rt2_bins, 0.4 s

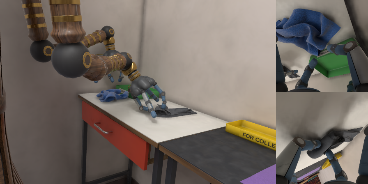R 608 -91 824, 47 -44 -76, 56 -52 64, 25, tips 0 -18 176, 146 0 158, 0 27 179, -143 0 160. L 597 304 906, 17 -17 -97, -18 96 -20, 47, tips 0 33 179, 146 0 158, 0 -33 179, -145 0 159. Base. Camera -59 -829 1096, 58 79 -19, 81 -58 8

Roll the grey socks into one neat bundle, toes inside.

0 129 127 125 128 128 128 236 128 132 128 128 128 128 128 123 128 128 128 128 128 128 128 128 128 128 194 128 128 128 128 128 128 128 128 128 128 128 128 128 128 128
